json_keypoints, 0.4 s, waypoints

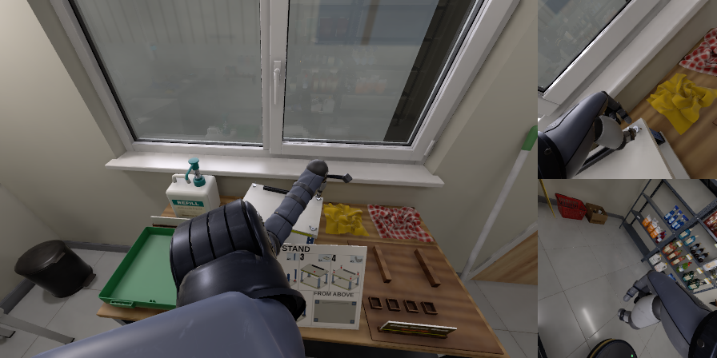R 588 -105 340, 0 -1 -100, 13 -99 1, 7, tips 15 31 125, 16 62 125, 6 44 75, -9 41 66, -21 39 59. L 483 623 230, 3 -2 -100, -61 -79 0, 3, tips 15 -34 124, 16 -60 125, 6 -44 74, -10 -40 66, -22 -39 60. Base. Head 72 39. Camera 77 82 829, 24 74 -63, 95 -31 0
{"right": {"points": [588.3, -103.2, 460.2, 586.1, -91.4, 340.1, 589.5, -117.8, 340.4], "thumb": [15.2, 31.4, 124.5], "index": [15.6, 62.1, 125.3], "middle": [6.4, 44.0, 74.7], "ring": [-9.5, 40.5, 65.8], "little": [-20.9, 38.9, 59.2]}, "left": {"points": [479.1, 625.1, 349.9, 475.5, 613.7, 230.0, 489.7, 632.0, 230.0], "thumb": [15.0, -33.5, 123.9], "index": [15.8, -59.7, 125.1], "middle": [6.2, -43.6, 74.5], "ring": [-9.5, -40.4, 66.4], "little": [-21.5, -39.0, 60.0]}, "base": [0.0, 0.0, 0.000], "head": [1.257, 0.681]}

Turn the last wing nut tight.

{"right": {"points": [588.3, -103.8, 460.1, 586.1, -91.7, 340.0, 589.6, -118.3, 340.3], "thumb": [15.4, 31.4, 124.5], "index": [15.5, 62.0, 125.3], "middle": [6.3, 43.9, 74.7], "ring": [-9.5, 40.6, 65.1], "little": [-20.6, 38.9, 59.3]}, "left": {"points": [461.6, 615.9, 348.7, 484.3, 610.5, 230.3, 477.3, 633.2, 230.3], "thumb": [15.3, -33.6, 123.7], "index": [15.7, -60.3, 125.2], "middle": [6.2, -43.6, 75.0], "ring": [-9.5, -40.4, 66.6], "little": [-21.4, -39.0, 60.3]}, "base": [0.0, 0.1, 0.000], "head": [1.255, 0.681]}
